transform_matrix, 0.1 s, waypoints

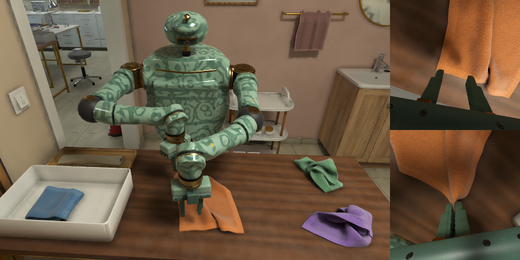R 407 -14 80, 0 0 -100, 77 -64 0, 4. L 607 55 67, -1 0 -100, -20 98 0, 41. Base. Camera 1153 99 686, -86 -5 -51, -6 100 0
right matrix: 0.642 0.767 -0.004 0.407 0.767 -0.642 0.001 -0.014 -0.002 -0.004 -1.000 0.080; gripper: 0.004
left matrix: -0.980 -0.200 -0.006 0.607 -0.200 0.980 0.001 0.055 0.005 0.002 -1.000 0.067; gripper: 0.041
base: 0.000 0.000 0.000

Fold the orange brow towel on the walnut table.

right matrix: 0.632 0.775 -0.002 0.407 0.775 -0.632 0.001 -0.014 -0.001 -0.003 -1.000 0.080; gripper: 0.001
left matrix: -0.991 -0.133 -0.005 0.611 -0.133 0.991 0.001 0.042 0.004 0.001 -1.000 0.038
